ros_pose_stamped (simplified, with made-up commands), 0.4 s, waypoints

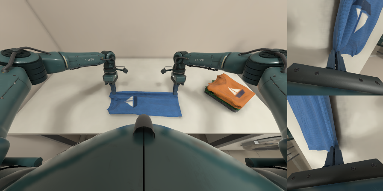R 494 -196 840, -37 0 -93, 93 0 -37, 3. L 497 188 840, -36 0 -93, -93 0 36, 4. Base. Head 0 52. Camera 105 0 1306, 62 0 -79, 0 -100 0
right_pose: {position: {x: 0.4939, y: -0.1963, z: 0.8396}, orientation: {x: -0.695, y: -0.693, z: 0.136, w: 0.133}}
right_gripper: {position: 0.0033}
left_pose: {position: {x: 0.4967, y: 0.1877, z: 0.8403}, orientation: {x: 0.697, y: -0.694, z: -0.129, w: 0.130}}
left_gripper: {position: 0.0038}
base: {forward: 0.0000, left: 0.0000, turn_left: 0.000}
head: {pan: 0.001, tilt: 0.907}

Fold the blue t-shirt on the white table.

right_pose: {position: {x: 0.5112, y: -0.1970, z: 0.8307}, orientation: {x: -0.693, y: -0.691, z: 0.148, w: 0.146}}
right_gripper: {position: 0.0000}
left_pose: {position: {x: 0.5138, y: 0.1879, z: 0.8313}, orientation: {x: 0.694, y: -0.691, z: -0.142, w: 0.145}}
left_gripper: {position: 0.0006}
base: {forward: 0.0000, left: -0.0001, turn_left: 0.000}
head: {pan: 0.002, tilt: 0.905}
